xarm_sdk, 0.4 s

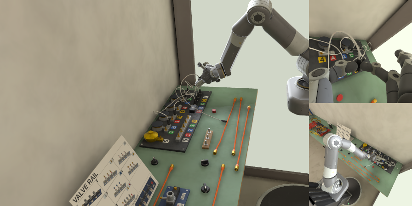R 656 -217 237, 59 -65 -48, -44 -76 49, 5, tips 0 -19 158, 30 95 176, 0 9 161, -30 94 176. Base. Camera 273 1548 1019, 33 -82 -46, -94 -32 -12
arm.set_servo_cartesian([655.7, -217.4, 236.7, 134.6, -47.1, 6.8])
arm.set_gripper_position(26)
arm.move_thumb(0.0, -19.1, 158.2)
arm.move_index(30.3, 94.5, 176.3)
arm.move_middle(0.0, 8.9, 160.8)
arm.move_ring(-30.3, 93.9, 176.1)
base.move(0.0, 0.0, 0.0)

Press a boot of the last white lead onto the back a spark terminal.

arm.set_servo_cartesian([654.3, -168.8, 150.1, 147.4, -68.6, -16.4])
arm.set_gripper_position(0)
arm.move_thumb(0.0, -10.1, 153.1)
arm.move_index(30.3, 94.4, 176.7)
arm.move_middle(0.0, -6.0, 151.7)
arm.move_ring(-30.3, 94.8, 176.1)
